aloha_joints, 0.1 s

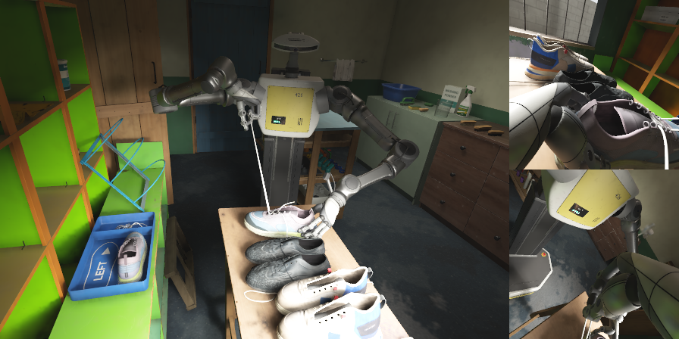R joints 64 67 -37 113 -55 85 109, 429 -160 537, 21 14 -97, -63 77 -2, 0, tips 16 36 137, 22 44 120, 7 47 80, -11 43 72. L joints 43 52 -72 105 10 -22 120, 644 66 244, 2 -77 -63, -100 -3 0, 65, tips 11 -5 134, 29 -86 136, 7 -88 136, -11 -91 131. Torso joints 685. Base. Camera 1520 -61 869, -90 -6 -43, -9 100 5
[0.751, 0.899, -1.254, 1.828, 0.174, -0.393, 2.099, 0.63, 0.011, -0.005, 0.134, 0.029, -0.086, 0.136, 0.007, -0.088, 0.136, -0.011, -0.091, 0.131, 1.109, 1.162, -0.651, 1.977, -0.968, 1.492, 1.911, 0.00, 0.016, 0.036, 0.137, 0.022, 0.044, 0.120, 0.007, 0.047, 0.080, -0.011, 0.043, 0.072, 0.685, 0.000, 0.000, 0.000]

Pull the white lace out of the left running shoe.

[0.721, 0.880, -1.229, 1.814, 0.141, -0.417, 2.107, 0.49, 0.017, -0.058, 0.121, 0.023, -0.059, 0.130, 0.006, -0.070, 0.131, -0.011, -0.085, 0.131, 1.153, 1.171, -0.626, 1.965, -0.924, 1.535, 1.925, 0.00, 0.017, 0.042, 0.135, 0.021, 0.039, 0.116, 0.007, 0.047, 0.080, -0.011, 0.043, 0.072, 0.684, 0.000, 0.000, 0.000]
